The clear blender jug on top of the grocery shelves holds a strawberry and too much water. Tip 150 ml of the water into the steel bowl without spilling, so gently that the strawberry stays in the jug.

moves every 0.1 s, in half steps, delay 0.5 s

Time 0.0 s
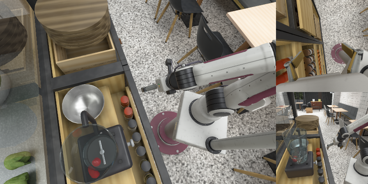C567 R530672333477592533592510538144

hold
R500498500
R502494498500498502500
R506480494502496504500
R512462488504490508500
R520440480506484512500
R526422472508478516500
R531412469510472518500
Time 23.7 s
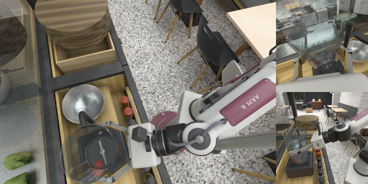C567 R473610250408537488487500599111

hold
hold
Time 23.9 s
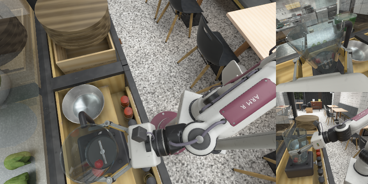C567 R473610250408537488487500599111

hold
hold
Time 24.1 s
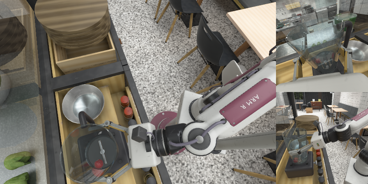C567 R473610250408537488487500599111

R500498500
hold
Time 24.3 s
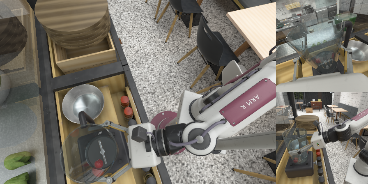C567 R473610250408537488487500599111

hold
hold
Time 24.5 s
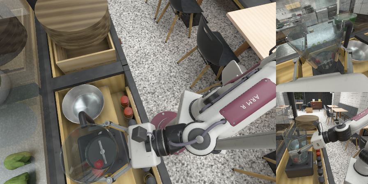C567 R473610250408537488487500599111

hold
hold
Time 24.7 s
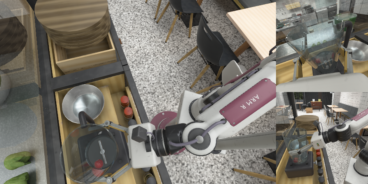C567 R473610250408537488487500599111

hold
hold
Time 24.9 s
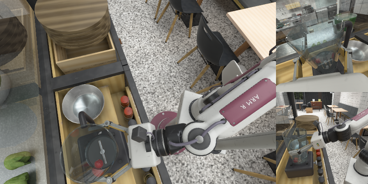C567 R473610250408537488487500599111

hold
R500500500500500500533
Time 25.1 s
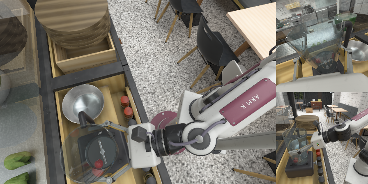C567 R473610250408537488487500599111

hold
hold
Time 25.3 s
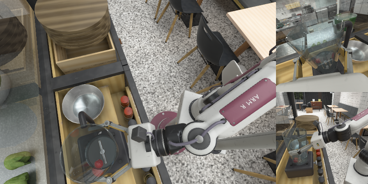C567 R473610250408537488487500599111

hold
hold
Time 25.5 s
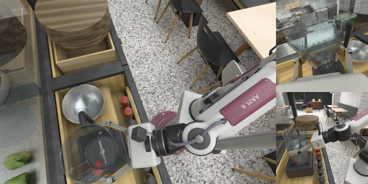C567 R473610250408537488487500599111

hold
hold
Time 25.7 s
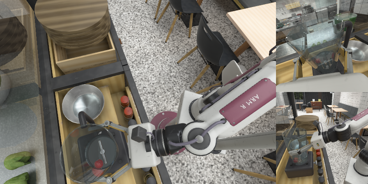C567 R473610250408537488487500599111

hold
hold
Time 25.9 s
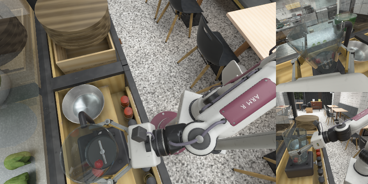C567 R473610250408537488487500599131

hold
R502500500
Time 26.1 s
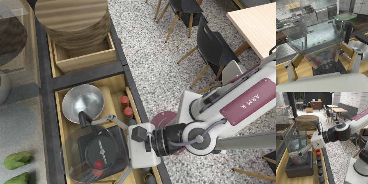C567 R473610250408537488487500599144

R512502502
R524502504
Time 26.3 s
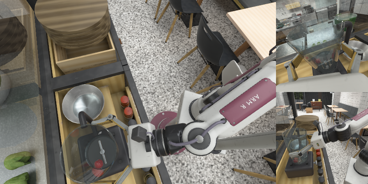C567 R473610250408537488487500599144

R542500507
R554496507
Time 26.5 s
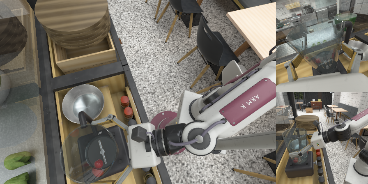C567 R473610250408537488487500599144

R566494509
R570492507
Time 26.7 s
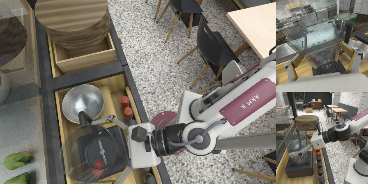C567 R473610250408537488487500599144

R570490509
R566490509
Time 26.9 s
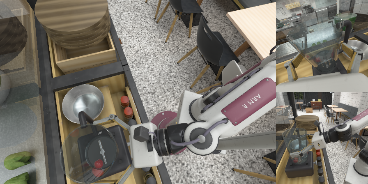C567 R475610250408537488487500599144

R558490509
R546490505
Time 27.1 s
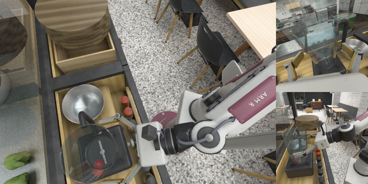C567 R480610251408537488487500599144

R534494505
R522494502
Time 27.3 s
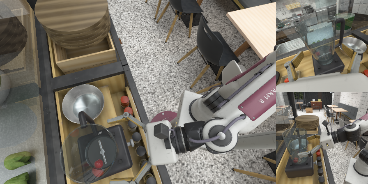C567 R486609252408537488487500599144

R514496502
hold
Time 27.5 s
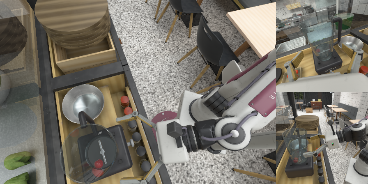C567 R492608253408537488487500599144

hold
hold
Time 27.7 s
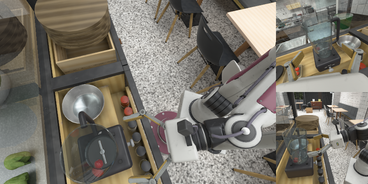C567 R497607253408537488487500599144

hold
hold
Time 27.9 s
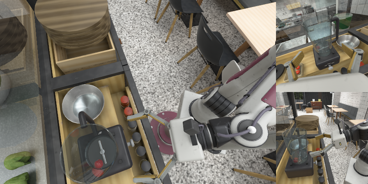C567 R499607254408537488487500599144

hold
hold
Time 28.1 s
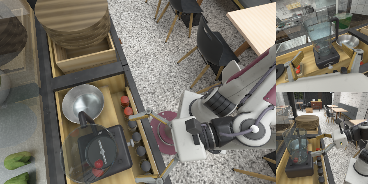C567 R500606254408537488487500599144

hold
hold
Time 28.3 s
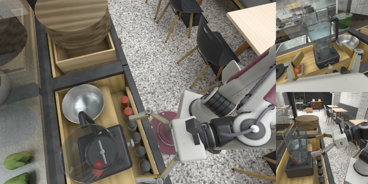C567 R500606254408537488487500599144

hold
hold
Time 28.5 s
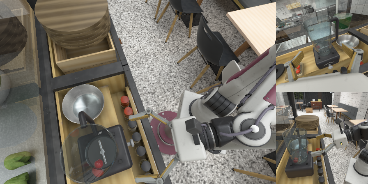C567 R500606254408537488487500599144

hold
hold
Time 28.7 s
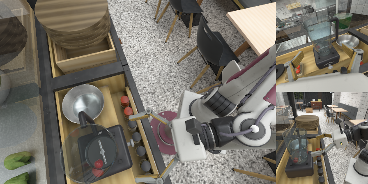C567 R500606254408537488487500599144

hold
hold
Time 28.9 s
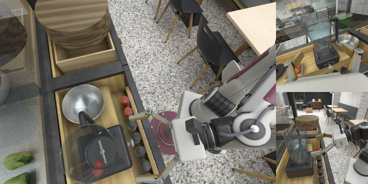C567 R500606254408537488487500599144

hold
hold
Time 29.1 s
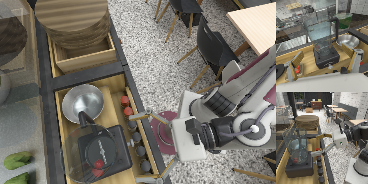C567 R500606254408537488487500599144

hold
hold
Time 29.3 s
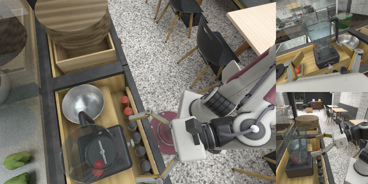C567 R500606254408537488487500599144

hold
hold
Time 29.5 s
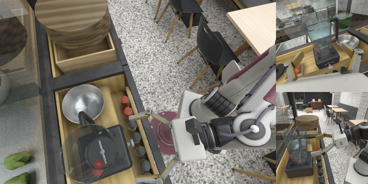C567 R500606254408537488487500599144

hold
hold
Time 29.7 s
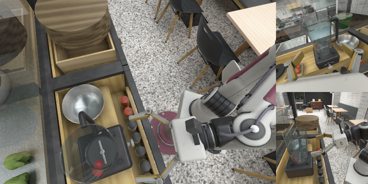C567 R500606254408537488487500599144

hold
hold
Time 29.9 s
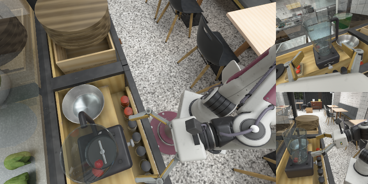C567 R500606254408537488487500599144

hold
hold
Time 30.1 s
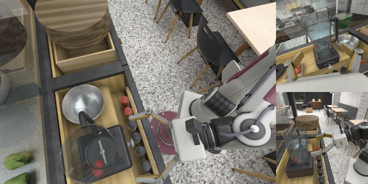C567 R500606254408537488487500599144

hold
hold
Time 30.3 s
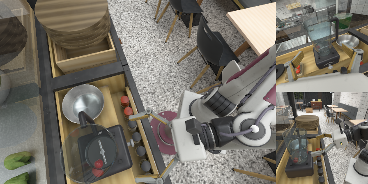C567 R500606254408537488487500599144

hold
hold
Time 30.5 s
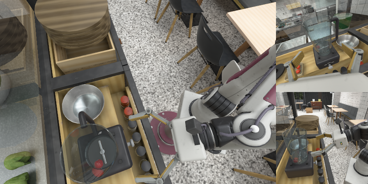C567 R500606254408537488487500599144

hold
hold
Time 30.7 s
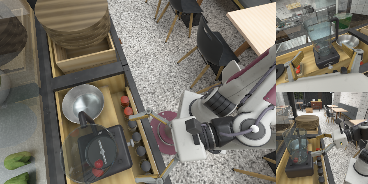C567 R500606254408537488487500599144

hold
hold
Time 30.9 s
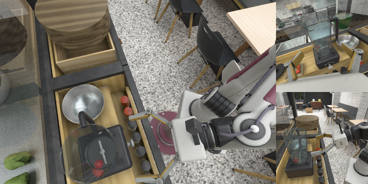C567 R500606254408537488487500599144

hold
hold
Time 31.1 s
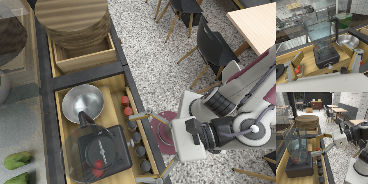C567 R500606254408537488487500599144

hold
hold
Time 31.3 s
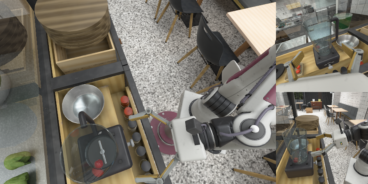C567 R500606254408537488487500599144

hold
hold
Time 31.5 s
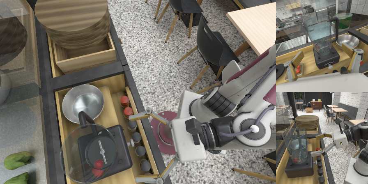C567 R500606254408537488487500599144

hold
hold
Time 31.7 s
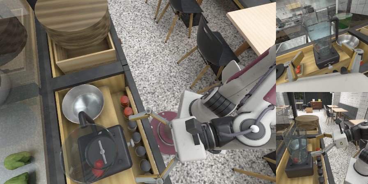C567 R500606254408537488487500599144

hold
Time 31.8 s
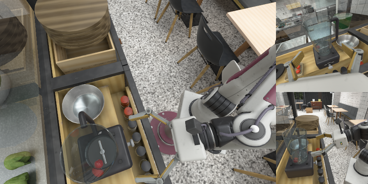C567 R500606254408537488487500599144

hold
hold
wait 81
done
